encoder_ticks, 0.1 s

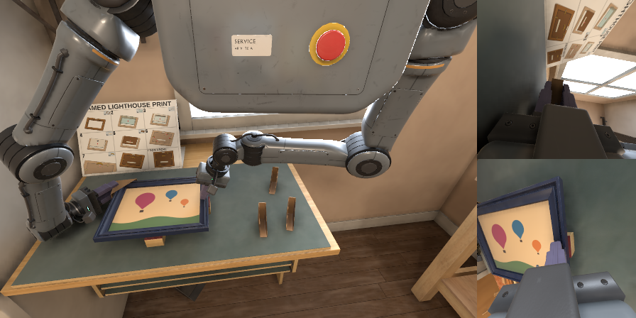R joints 9 5 -82 97 -16 -67 88, 153 197 79, 11 41 -91, 24 -90 -38, 0. L joints -29 39 -10 39 23 89 139, 187 531 62, 87 -49 -2, 1 -3 100, 22. Torso joints 706. Base. Camera -409 32 598, 83 7 -55, 7 -100 -2
2151,2107,1118,3151,1865,1282,3045,0,1723,2489,1930,2497,2310,3056,3628,22,706,0,0,2048

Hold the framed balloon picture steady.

2154,2107,1112,3144,1871,1287,3045,0,1722,2498,1909,2506,2310,3064,3623,17,706,0,0,2048
